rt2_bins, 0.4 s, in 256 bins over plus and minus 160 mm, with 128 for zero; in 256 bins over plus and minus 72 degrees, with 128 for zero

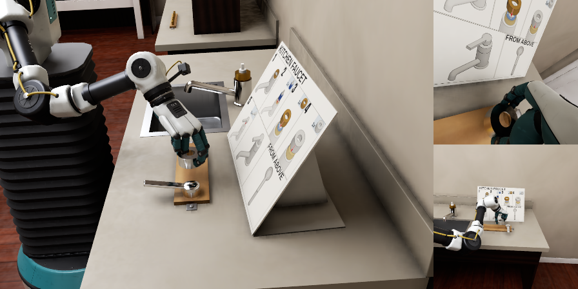R 495 -581 72, 0 0 -100, 69 -72 0, 49, tips 15 14 124, 24 78 125, 6 78 125, -9 41 58, -21 40 52. Base. Camera 525 -1461 608, 3 86 -50, 100 -7 -4

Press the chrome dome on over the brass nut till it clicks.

0 128 128 137 128 128 128 165 128 128 128 128 128 128 128 128 128 127 129 128 128 129 127 128 128 128
